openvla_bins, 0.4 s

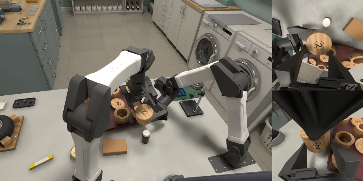R 45 106 756, -71 67 -22, -68 -57 46, 74. L 28 70 718, 5 59 80, -93 31 -17, 75. Camera 690, 6 -74 -67

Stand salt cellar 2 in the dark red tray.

128 128 128 128 128 128 232 126 133 146 133 122 113 255
